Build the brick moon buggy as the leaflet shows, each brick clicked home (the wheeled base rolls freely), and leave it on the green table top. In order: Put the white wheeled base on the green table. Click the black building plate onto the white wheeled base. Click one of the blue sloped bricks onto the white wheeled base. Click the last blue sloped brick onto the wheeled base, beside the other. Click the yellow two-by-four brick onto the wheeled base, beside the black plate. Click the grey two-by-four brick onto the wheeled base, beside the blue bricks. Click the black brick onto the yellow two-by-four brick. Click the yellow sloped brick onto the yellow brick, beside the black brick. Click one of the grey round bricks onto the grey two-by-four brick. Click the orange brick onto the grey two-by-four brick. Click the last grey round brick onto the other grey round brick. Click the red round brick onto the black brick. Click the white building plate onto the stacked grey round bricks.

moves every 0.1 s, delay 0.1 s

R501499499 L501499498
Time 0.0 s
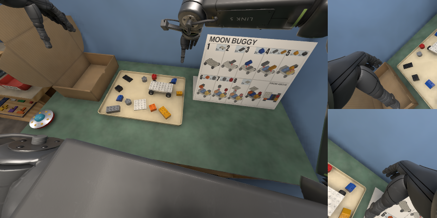C558 R520566364500600500523500597081t513490603i518589604m503590605r489590602l476588586e574511293 L420540344500600500477500403081t513510603i518411604m503410605r489410602l476412586e379514258

R501497499 L501497499
R501491499e499492501 L501490499e500491501
R500481498e499483501 L501481499e500482501
R500472498e499474500 L501472498e500474501
R501466498e499471500 L501467498e501470501
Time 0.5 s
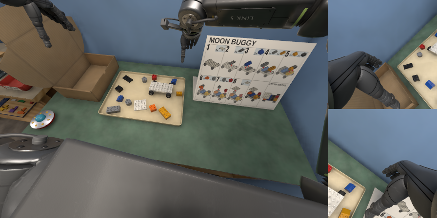C558 R520566364500600500523500597081t513490603i518589604m503590605r489590602l476588586e574510293 L420539344500600500477500403081t513510603i518411604m503410605r489410602l476412586e379513258

R501467498e499471500 L500466498e501470501
R501469499e499472500 L500469499e500471501
R501471499e499473501 L501471499e500472501
R501472499e499473501 L501472499e500473501
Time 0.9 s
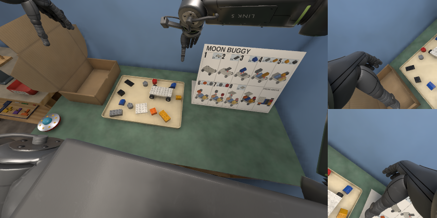C558 R520564364500600500523500597081t513490603i518589604m503590605r489590602l476588586e574510293 L420538344500600500477500403081t513510603i518411604m503410605r489410602l476412586e379512258

R501476499e499475501 L501476498e499475501
R501484498e499481502 L501483498e499481500
hold
hold
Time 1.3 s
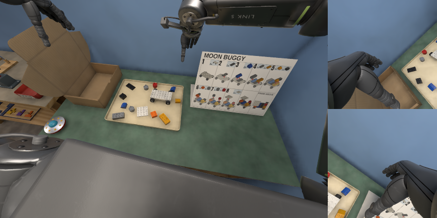C558 R520565364500600500523500597081t513490603i518589604m503590605r489590602l476588586e574511293 L420539344500600500477500403081t513510603i518411604m503410605r489410602l476412586e379514258

hold
hold
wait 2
R499500498500501502500 L501499498
R494503496498502507500
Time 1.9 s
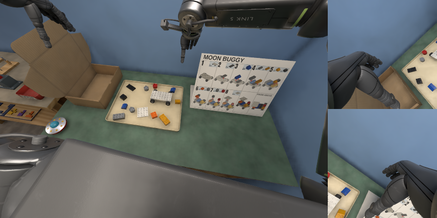C558 R520566364500600500523500597081t513490603i518589604m503590605r489590602l476588586e574511293 L420540344500600500477500403081t513510603i518411604m503410605r489410602l476412586e379514258

R484509491495505515500e501503502
R473514485491510525500e501504502
R462517479487516536500e502505502
R451517474481523546500e503509503
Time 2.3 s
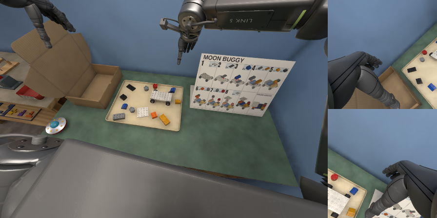C558 R513569361482598494529511595081t513490603i518589604m503590605r489590602l476588586e574513294 L420540344500600500477500403081t513510603i518411604m503410605r489410602l476412586e379514258

R443513470474532555500e505511504
R439505469465541562500e506513504
R439496472456550567500e507514504
R444487479445559570500e508517504
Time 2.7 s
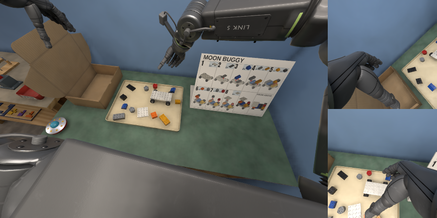C558 R493573352427567487539556573081t513490603i518589604m503590605r489590602l476588586e576516295 L420540344500600500477500403081t513510603i518411604m503410605r489410602l476412586e379514258

R453481489435566571500e508519505
R467480501425571571500e509521505
R484485513416575570500
R502496523409577568500
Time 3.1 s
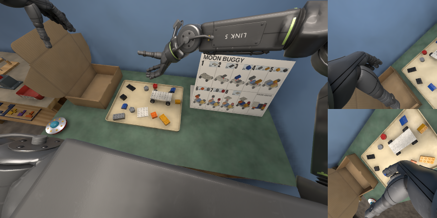C558 R477565350405500530498600495081t513490603i518589604m503590605r489590602l476588586e578521296 L420540344500600500477500403081t513510603i518411604m503410605r489410602l476412586e379514258

R518512527405578566500
R531529525405578564500
R540545518408578561500e509521502
R545558508413577556500e508521502
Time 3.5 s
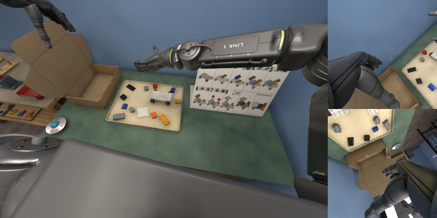C558 R484569361462516591415531458081t513490603i518589604m503590605r489590602l476588586e581528297 L420540344500600500477500403081t513510603i518411604m503410605r489410602l476412586e379514258

R547564496420575550500e507518501
R547566484429573543500e506517501
R544563474438569535500e506514500
R540557468447564527500e505512500
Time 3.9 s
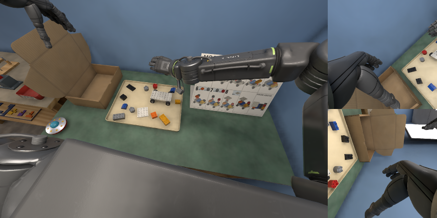C558 R499591359502581559412473539081t513490603i518589604m503590605r489590602l476588586e584534297 L420540344500600500477500403081t513510603i518411604m503410605r489410602l476412586e379514258

R535548466456556520500e503510500
R529538467465547514500e503509500
R522528472474536509500e502506500
R515518479482525505500e499504501
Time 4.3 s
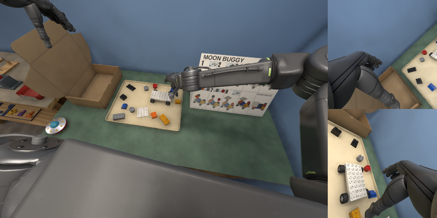C558 R510607348502599512458490590081t513490603i518589604m503590605r489590602l476588586e585537297 L420540344500600500477500403081t513510603i518411604m503410605r489410602l476412586e378514258

R508510487e498500501
R504504493495506501500e498501501
Re500500500
hold
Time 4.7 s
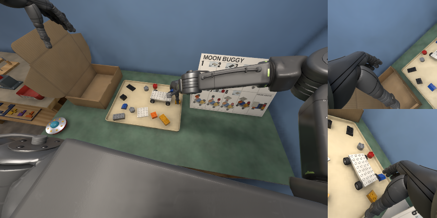C558 R512611343500600500474500596081t513490603i518589604m503590605r489590602l476588586e585537297 L420540344500600500477500403081t513510603i518411604m503410605r489410602l476412586e378514258

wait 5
R501499498
hold
hold
hold
R496502503500504500500t500503501i500497501m500496500r500496500l500497502
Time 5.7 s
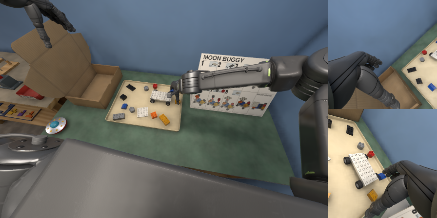C558 R513610343500600500474500596081t513490603i518589604m503590605r489590602l476588586e585537297 L420540344500600500477500403081t513510603i518411604m503410605r489410602l476412586e378514258

R491505508500507500500t500510503i500495502m500497501
R483511515500513500500t500502501i500498501m500498500r500499500l500499501
R476516522501517500500t500508502i500495501m500497500r500499500l500499500
R467523530501523500500t500520502i500489502m500493500e445526520
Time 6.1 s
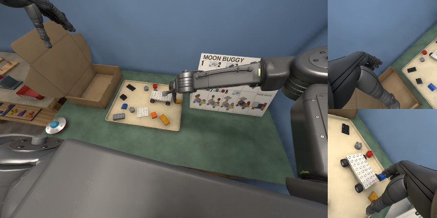C558 R508613347500600499485501599077t513495605i518584606m503586605r490587602l476585588e578540300 L420540344500600500477500403081t513510603i518411604m503410605r489410602l476412586e378514258

R462529534501526500500t500498500i500501500m500499500r500499500
R464531532501525500500t500492498m500502500l500502499e437541513
R469529526501521500500e449546505
R480524517501515500500e465541500
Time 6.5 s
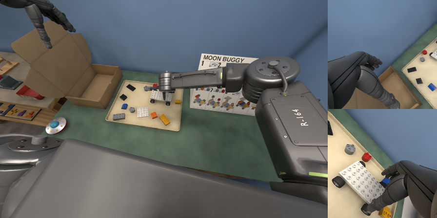C558 R497623358500600499511501599077t513495605i518585606m503585606r490586602l477584588e560552305 L420540344500600500477500403081t513510603i518411604m503410605r489410602l476412586e379514258

R489519509501509500500e477532498
R496512504
R498506501501502500500
R500502500
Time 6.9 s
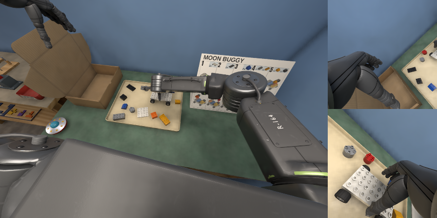C558 R494628360500600500519500598079t513493604i518585606m503586606r490586602l477584588e555560304 L420540344500600500477500403081t513510603i518411604m503410605r489410602l476412586e379514258

hold
hold
hold
R501504499
R500509499e499513497
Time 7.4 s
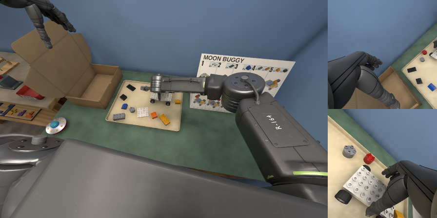C558 R494628361500600500519500598079t513493604i518585606m503586606r490586602l477584588e554560304 L420540344500600500477500403081t513510603i518411604m503410605r489410602l476412586e379514258

R500513499e499516496
R500514499e499520495
R501512498501500501500e500517496
R501509498e501514496
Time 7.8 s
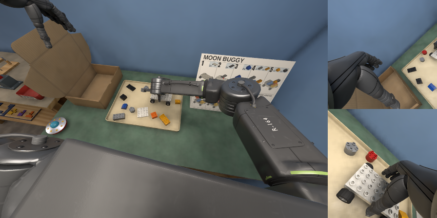C558 R494633360500600500519500598079t513493604i518585606m503586606r490586602l477584588e554565303 L420540344500600500477500403081t513510603i518411604m503410605r489410602l476412586e379514258

Re500509498
hold
hold
hold
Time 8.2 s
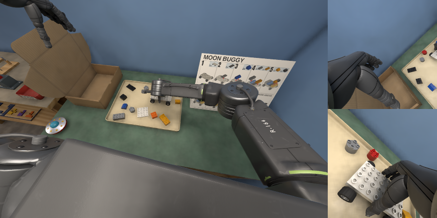C558 R494634360500600501519500598079t513493604i518585606m503586606r490586602l477584588e555567303 L420540344500600500477500403081t513510603i518411604m503410605r489410602l476412586e379514258

hold
Rt500506500i500497500m500496500r500495500l500496502
Ri500497500
Rt500505500i500499500m500496500r500495500l500496502
Rt500505500i500502499m500496500r500495500l500496502
Rt500505500i500503498m500496500r500495500l500496502
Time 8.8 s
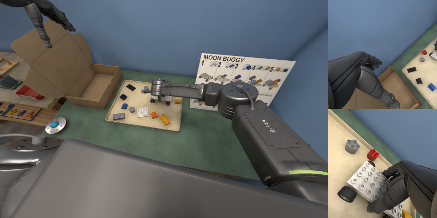C558 R494634360500600501519500598068t513499604i517580607m503581606r490580602l477580590e555567303 L420540344500600500477500403081t513510603i518411604m503410605r489410602l476412586e379514258

Rt500501500i500504499m500495500r500495500l500496502
Ri500508498m500495500r500495500l500495501
Rm500495500r500495500l500495500
Rm500495500r499500500l500495500
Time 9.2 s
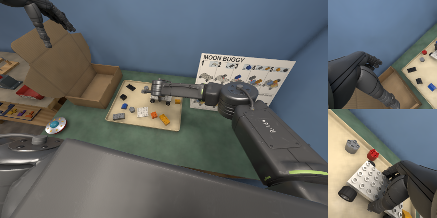C558 R494634360500600501519499598067t513500604i517584606m503576606r490575602l477573592e555567303 L420540344500600500477500403081t513510603i518411604m503410605r489410602l476412586e379514258

Rm500495499r500501500l500495500
Rt500506501i500498501m500499500l500504500
Rt500517500i500493502m500498499l500507499
Rt501526499i500488503m500496500r500499500l500506499
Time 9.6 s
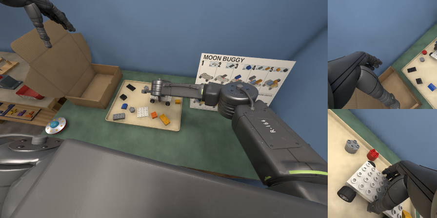C558 R494634360500600501519500598067t513501605i517586605m503574605r489575602l477573592e555567303 L420540344500600500477500403081t513510603i518411604m503410605r489410602l476412586e379514258

Rt500525498i500489502m500492499r500497500
Ri500491502m501487499r500495500
Ri500493501r501494500
hold
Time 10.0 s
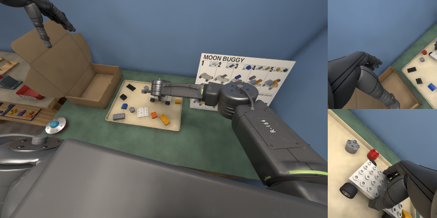C558 R494634360500600501519500598059t514506605i517579607m503576605r489576602l477577591e555567303 L420540344500600500477500403081t513510603i518411604m503410605r489410602l476412586e379514258

Ri500495501
hold
hold
hold
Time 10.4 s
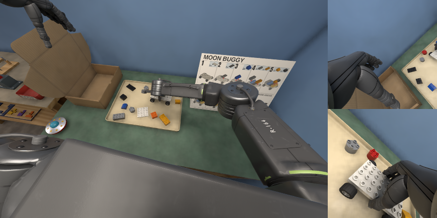C558 R494634360500600501519500598060t514505605i518580607m503576605r490576602l477577591e555567303 L420540344500600500477500403081t513510603i518411604m503410605r489410602l476412586e379514258

hold
R502492498500499500500e504501499
R504483496500496500500
R511473489500489500500t498522498r500495500
R520466480500481500500
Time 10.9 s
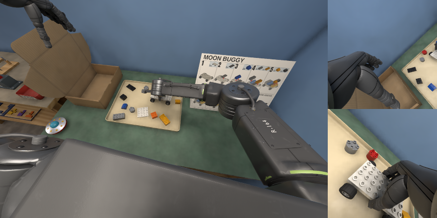C558 R495631360500600501517500599060t514505605i518579607m503576606r490575602l477577591e558566303 L420540344500600500477500403081t513510603i518411604m503410605r489410602l476412586e379514258

R532467469500470500500
R541470460500461500500
R546478453500455500500
R548485450499453500500
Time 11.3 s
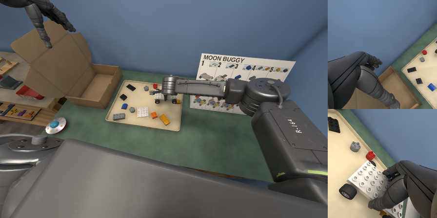C558 R504622351500600501485499599060t513505605i518579607m503575606r490575602l477577591e580560298 L420540344500600500477500403081t513510603i518411604m503410605r489410602l476412586e379514258

R548493449499452500500
R549499449499451500500
R549504449499451500500
R549508450499451501500
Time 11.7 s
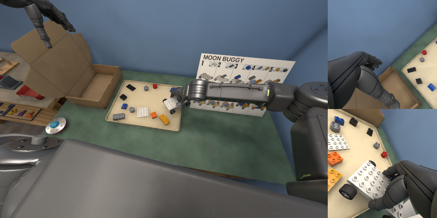C558 R519620335501600500437500578060t513505605i518579607m503575606r490575602l477577591e601553286 L420540344500600500477500403081t513510603i518411604m503410605r489410602l476412586e378514258

R549515451499452501500
R548521454500454501500
R541526461500461502500
R532529469500469502500
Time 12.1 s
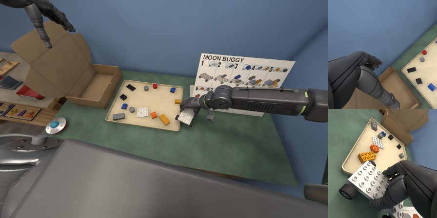C558 R534625320501600500407501536060t513505605i518579607m503575606r490575602l477577591e612549275 L420540344500600500477500403081t513510603i518411604m503410605r489410602l476412586e378514258

R520526479500479502500
R512522487500487501500
R506515493e498508501
R503510496e498503502
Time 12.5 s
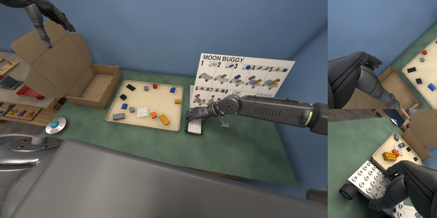C558 R540633314499600500401499513060t513505605i518579607m503575606r490575602l477577591e614555271 L420540344500600500477500403081t513510603i518411604m503410605r489410602l476412586e378514258

Re498502502
hold
Rt498523497
hold
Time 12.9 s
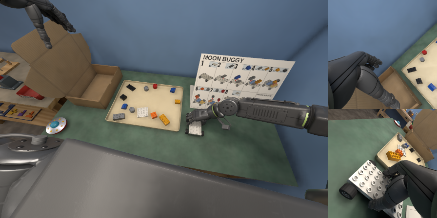C558 R541635313499600500401499512060t513505605i518579607m503575606r489575602l477577591e614555272 L420540344500600500477500403081t513510603i518411604m503410605r489410602l476412586e378514258

hold
Lm500501500
Li498500500m500513500r500507501l500501501
Li497500500m500540488r500532497l501517506
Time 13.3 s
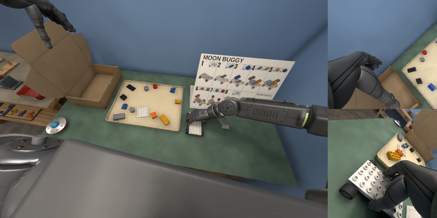C558 R541635313499600500401499512060t513505605i518579607m503575606r489575602l477577591e614555271 L420540345500600500477500403081t513510603i518411604m503411605r489410602l476412586e378514258

Li496500500m501546471r501553476l505544499
Li497500500m502535461r502546460l506552476
Lm502515470r501523459l504535460
Lr501504476l501511467
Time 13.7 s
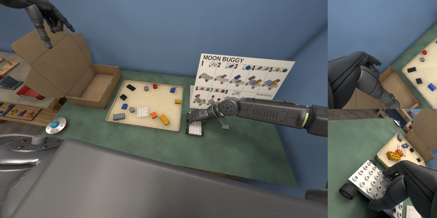C558 R541635313499600500401499512060t513505605i518579607m503575606r489575602l477577591e614555271 L420540345500600500477500403062t513510603i513411604m505461572r491466572l482464575e378514259

Lm500501495l500500486
Lr500499497
Rt498512500i500498501m500494500r500497500 Lm500500499l501500498
R501500499t500499500i500499500m500499500r500499500 Lr500500499
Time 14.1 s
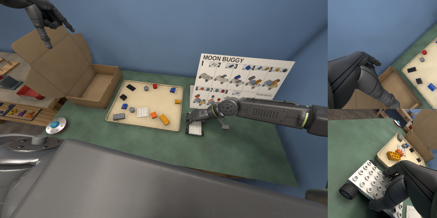C558 R541635313499600500401499512060t513505605i518579607m503575606r489575602l477577591e614555271 L420540345500600500477500403061t513511603i513412604m505463563r491466556l482468552e378514259

Ri500501500m500501500r500501500l500501500
Rt500499500i500501500m500502500r500502500l500502499 Ll500500499
Rt500499500m500503500r500503500l500502499
Rt500498500m500503500r500503500l500502499
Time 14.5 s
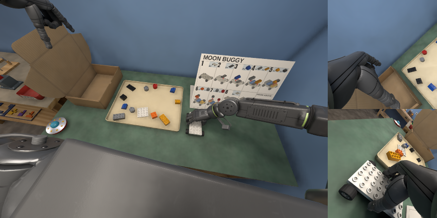C558 R541635313499600500401499512064t513502605i518581607m503577606r489577602l477578591e614555271 L420540345500600500477500403061t513511603i513412604m505463563r492466555l482467550e378514258

R500499499t500491500i500504499m500508500r500509500l500506497
Ri500507498
R500498499i500507498l500506497
R500495499l499506497
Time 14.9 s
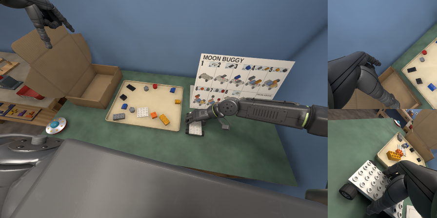C558 R541635313499600500401499512079t513494605i518586605m503585606r489585602l478580590e614555271 L420540344500600500477500403061t513511603i513412604m505463563r492466555l482467550e378514258

R500490499
R500482499
R506476500
R516471503i500499500
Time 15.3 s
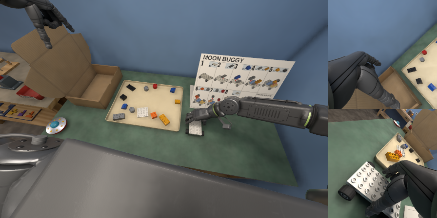C558 R541632313499600500401499512081t513493604i518589604m503585606r489586602l477583588e615553270 L420540344500600500477500403061t513511603i513412604m505463563r492466555l482467550e378514258

R532470508i500498501
R549469512i500497501e516487473
R563470515
R571472517
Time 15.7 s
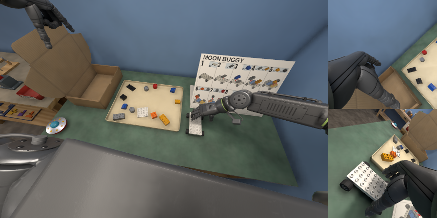C558 R551622316500600500401500512080t513493604i518586605m503585606r489586602l477583588e620550263 L420540344500600500477500403061t513511603i513412604m505463563r492466555l482467550e378514258

R575474518500500499500
R576476518
R571479517e504496491
R563482515e502494496
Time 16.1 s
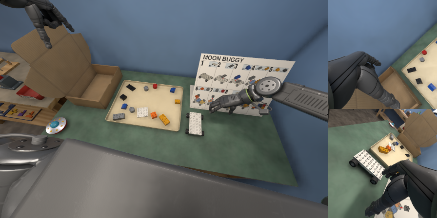C558 R574614322500600500401500512080t513493604i518585606m503585606r489586602l477583588e622548256 L420540345500600500477500403061t513511603i513412604m505463563r492466555l482467550e378514259

R549486512
R536490508
R523494505
hold
